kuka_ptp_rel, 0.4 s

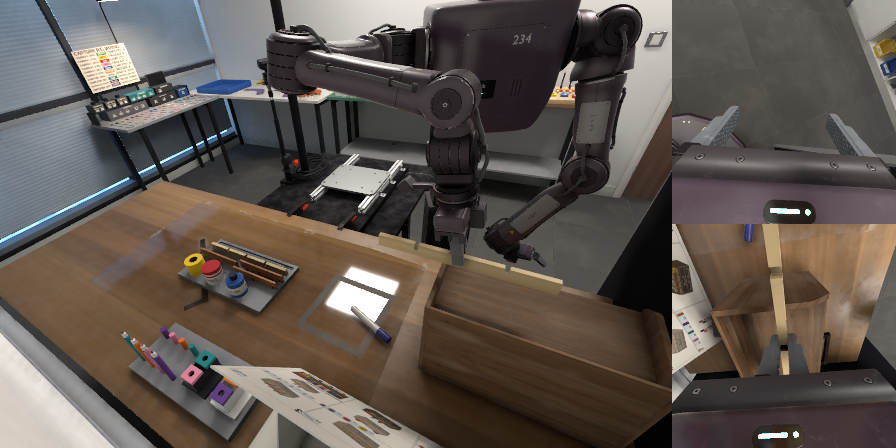R joints 102 42 -105 110 -71 5 93, 466 -120 1163, 7 15 -99, -91 42 0, 9. L joints 19 8 -124 49 -67 -44 124, 18 271 723, -20 66 -72, 71 61 36, 110. Torso joints 945. Base. Camera 906 -270 1576, -79 -13 -60, -9 99 -10

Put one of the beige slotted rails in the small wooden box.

R: PTP_REL {A1 -1.85, A2 -5.85, A3 0.11, A4 -6.83, A5 0.97, A6 0.05, A7 -0.84}
R: GRIP(0.0)
L: PTP_REL {A1 -0.12, A2 -0.10, A3 -0.05, A4 -0.22, A5 0.15, A6 0.00, A7 -0.06}
